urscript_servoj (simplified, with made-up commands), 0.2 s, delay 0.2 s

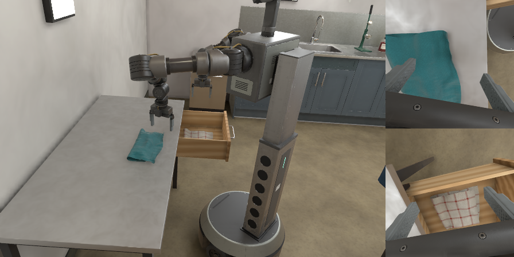R joints 87 16 -118 79 -62 3 25, 564 -168 876, 0 0 -100, -77 -64 0, 110. L joints 86 55 -115 118 -64 -14 77, 401 355 886, 1 -4 -100, -96 -29 1, 110. Torso joints 816. Base. Camera -620 1289 1631, 57 -67 -48, -74 -67 5
right: servoj([1.5259, 0.2713, -2.0531, 1.3754, -1.0789, 0.0517, 0.4341])
right: rq_move(0)
left: servoj([1.4955, 0.9646, -2.0041, 2.0643, -1.1118, -0.2528, 1.3385])
left: rq_move(0)
set_torso([0.816])
set_base([0.000, 0.000, 0.0000])

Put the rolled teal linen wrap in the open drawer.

left: servoj([1.5076, 1.1131, -2.0400, 1.8760, -1.0671, -0.1786, 1.3125])
set_base([0.000, 0.000, -0.0002])
